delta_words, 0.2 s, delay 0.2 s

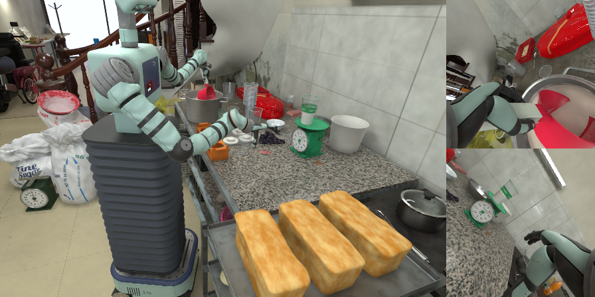R 210 505 1037, 46 89 2, 84 -44 31, 81, tips 13 -23 96, 18 101 97, 3 101 98. L -115 432 1865, -10 100 2, -34 -2 -94, 27, tips 13 -18 105, 17 -57 105, 4 -58 105. Base. Camera 731, 1 47 88, 100 -3 0

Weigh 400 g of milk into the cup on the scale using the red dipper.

R right 0t501500501i500500499 L left 11 up 29 away 4 tipnear 1 tipright 4 close 15t502481495i499514496m501505498 B500500500
